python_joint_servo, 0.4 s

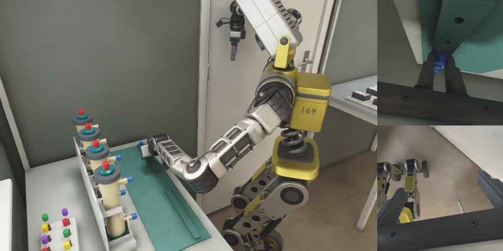R joints 8 120 25 121 -50 101 -148, 275 -318 1156, 3 -7 -100, 13 -99 7, 110. L joints 44 45 -65 95 -123 38 2, 531 127 795, 51 -49 -71, 70 72 0, 16. Torso joints 390. Base. Camera 39 1038 1503, 28 -83 -48, -94 -33 1
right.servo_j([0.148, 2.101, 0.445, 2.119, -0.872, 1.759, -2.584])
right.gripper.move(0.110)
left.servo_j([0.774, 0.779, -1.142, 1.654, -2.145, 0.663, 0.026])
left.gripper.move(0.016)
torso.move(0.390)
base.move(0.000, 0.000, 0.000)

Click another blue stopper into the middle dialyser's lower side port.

left.servo_j([0.855, 0.821, -1.139, 1.744, -2.159, 0.794, 0.009])
left.gripper.move(0.000)
